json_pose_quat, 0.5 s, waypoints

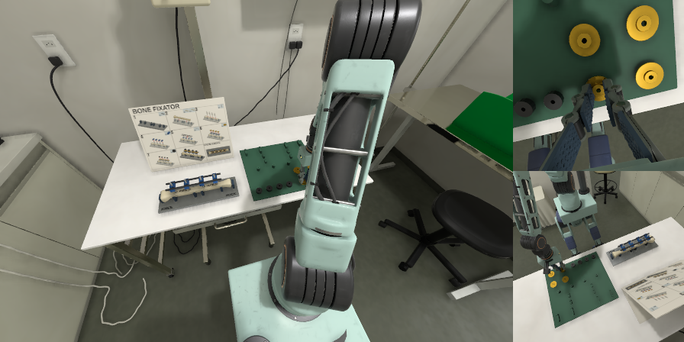R 402 -219 801, 0 -1 -100, -1 -100 1, 17. Base. Camera -5 115 1421, 62 -16 -76, -26 -97 0
{"arm": {"position": [0.402, -0.219, 0.801], "rotation": [0.006, 1.000, -0.003, 0.002], "gripper": 0.017}, "base": [0.000, 0.000, 0.000]}

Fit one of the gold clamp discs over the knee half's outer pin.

{"arm": {"position": [0.405, -0.199, 0.852], "rotation": [0.006, 1.000, -0.003, -0.002], "gripper": 0.000}}
